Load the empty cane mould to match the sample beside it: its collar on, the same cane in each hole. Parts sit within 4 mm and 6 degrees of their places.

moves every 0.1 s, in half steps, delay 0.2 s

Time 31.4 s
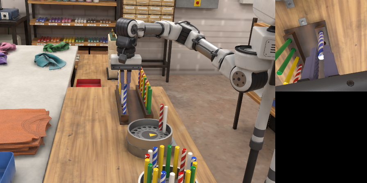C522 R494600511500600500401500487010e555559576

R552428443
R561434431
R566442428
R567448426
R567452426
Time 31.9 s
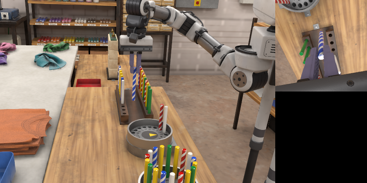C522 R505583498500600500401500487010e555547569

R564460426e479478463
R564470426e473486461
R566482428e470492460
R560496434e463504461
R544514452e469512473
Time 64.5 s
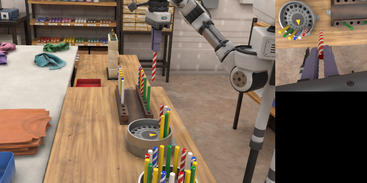C522 R519562488500600501469500595010e556537563

R507510394e442502423
R507518397e443510425
R507532410498500501500e453512435
R506546428e464516452
R504562452e460542470
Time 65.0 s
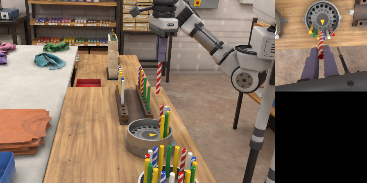C522 R522565461500600501470499595010e541538543

R501580474e463554491
R500594490e473552508
R499602498e482546516
R500594500e486540515
R498578501e488534511
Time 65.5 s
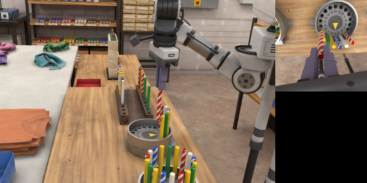C522 R522587454500600500470500595010e533550541

R500550500e493522508
R501522502e497510502
hold
hold
hold
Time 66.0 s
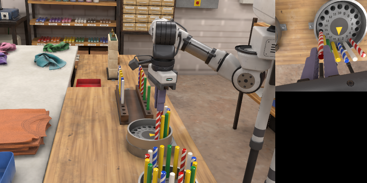C522 R522599454500600500470500595010e531555543

R500504500
R498508501
R498518501
R498526501
R500536500
R500540500
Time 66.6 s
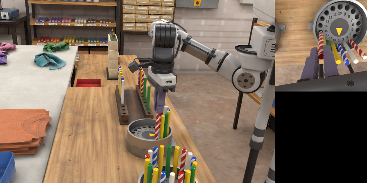C522 R522603454500600500469500595010e531556543

R500538500
R500528500
R500514500
R500504500
hold
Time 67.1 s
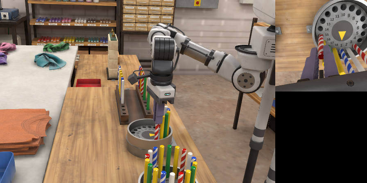C522 R522611454500600500470500595010e530560544

hold
R500500500500500500512
hold
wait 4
R500490500
R500474500
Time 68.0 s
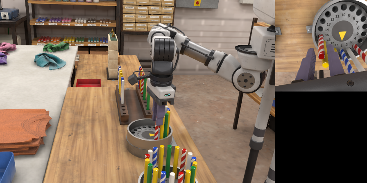C522 R522611454500600500470500595022e530560544

R500462503
R496458508500504500500
R489464528500508500500
R479472556500510500500
R470478580500510500500e532508561
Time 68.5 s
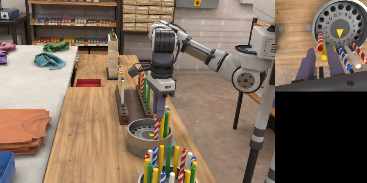C522 R521603455500600500471500596022e532556546

R464484595500510500500e537516572
R460490603500510500500e543516573
R460492606502510499500e545516569
R461496605502510499500
R461498605500510500500e556498558
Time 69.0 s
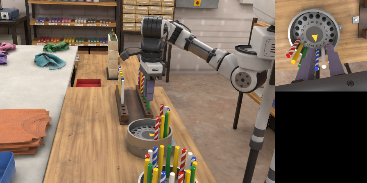C522 R512598479500600500480500598022e542559564

R461500605501510502500e563484553
R461500605501510502500e554492545
R460504606500510500500
R460508606500510500500
R460510603502510499500
